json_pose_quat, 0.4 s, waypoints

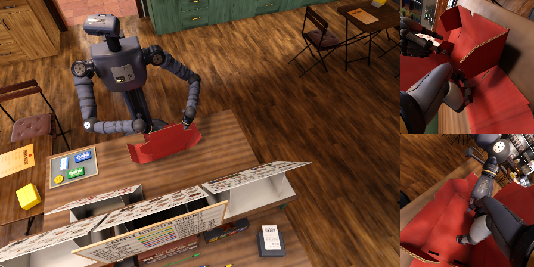R 458 111 96, 3 -4 -100, -9 100 -4, 49, tips 15 2 124, 15 89 126, 6 43 74, -10 41 66, -21 39 59. L 483 244 20, 41 4 -91, -9 100 1, 0, tips 17 -34 107, 20 -48 105, 6 -47 64, -10 -43 54, -22 -41 51. Base. Camera 1353 107 1382, -54 17 -82, 31 95 -1
{"right": {"position": [0.458, 0.111, 0.096], "rotation": [0.012, -0.043, 0.999, -0.019], "gripper": 0.049, "thumb": [0.015, 0.002, 0.124], "index": [0.015, 0.089, 0.126], "middle": [0.006, 0.043, 0.074], "ring": [-0.010, 0.041, 0.066], "little": [-0.021, 0.039, 0.059]}, "left": {"position": [0.483, 0.244, 0.020], "rotation": [0.208, -0.041, 0.977, 0.013], "gripper": 0.000, "thumb": [0.017, -0.034, 0.107], "index": [0.020, -0.048, 0.105], "middle": [0.006, -0.047, 0.064], "ring": [-0.010, -0.043, 0.054], "little": [-0.022, -0.041, 0.051]}, "base": [0.000, 0.000, 0.000]}

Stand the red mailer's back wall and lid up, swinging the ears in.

{"right": {"position": [0.438, 0.046, 0.131], "rotation": [0.060, -0.056, 0.993, -0.080], "thumb": [0.015, 0.003, 0.124], "index": [0.015, 0.091, 0.126]}, "left": {"position": [0.483, 0.245, 0.011], "rotation": [0.198, -0.042, 0.979, 0.010], "thumb": [0.019, -0.049, 0.097], "index": [0.023, -0.036, 0.097], "middle": [0.006, -0.046, 0.065], "ring": [-0.010, -0.043, 0.056]}}
